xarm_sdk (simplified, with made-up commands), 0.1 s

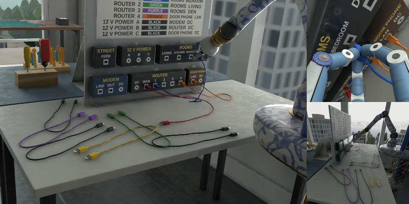R 670 103 1011, 80 6 -60, -59 -7 -80, 6, tips 0 -6 144, 13 6 145, -12 5 145. Base. Camera -709 979 1315, 85 -41 -32, -41 -91 7
arm.set_servo_cartesian([669.6, 103.2, 1010.8, -126.8, -1.0, -84.8])
arm.set_gripper_position(36)
arm.move_thumb(0.0, -5.9, 144.4)
arm.move_index(12.7, 5.8, 145.5)
arm.move_middle(-11.9, 5.5, 145.1)
base.move(0.0, 0.0, 0.0)

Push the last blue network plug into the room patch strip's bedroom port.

arm.set_servo_cartesian([669.6, 102.3, 1010.5, -126.5, -1.1, -84.5])
arm.set_gripper_position(50)
arm.move_thumb(1.0, -3.0, 143.0)
arm.move_index(-17.3, -1.1, 125.8)
arm.move_middle(16.3, -2.3, 126.9)
base.move(0.3, 0.1, 0.0)
